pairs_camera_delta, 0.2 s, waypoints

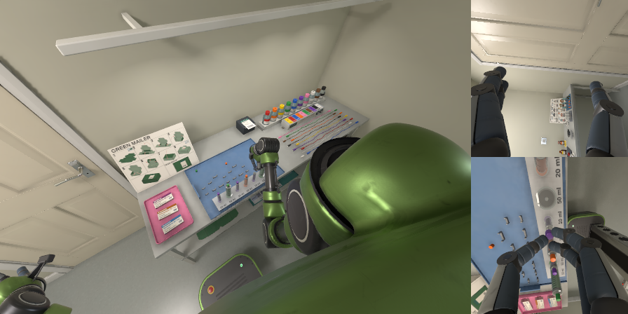R 116 56 893, 5 66 75, 54 61 -58, 2, tips 0 -10 145, 12 11 147, -12 5 145. L -642 298 415, -92 -30 24, 0 62 78, 126, tips 0 75 145, 12 -74 147, -12 -74 147. Base. Head -33 52. Camera 899, 0 -62 -78

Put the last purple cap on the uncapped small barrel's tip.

R: position x=-6 y=+19 z=+11 rotation rx=-0.4 ry=-0.6 rz=-0.1 grip=-2 thumb thumb_x=+0 thumb_y=+1 thumb_z=+0 index index_x=+0 index_y=-5 index_z=-2 middle middle_x=+0 middle_y=+3 middle_z=+1 | L: position x=+0 y=-1 z=+1 rotation rx=-0.7 ry=+0.2 rz=-0.1 | base forward=+0 left=+0 turn_left=+0.0
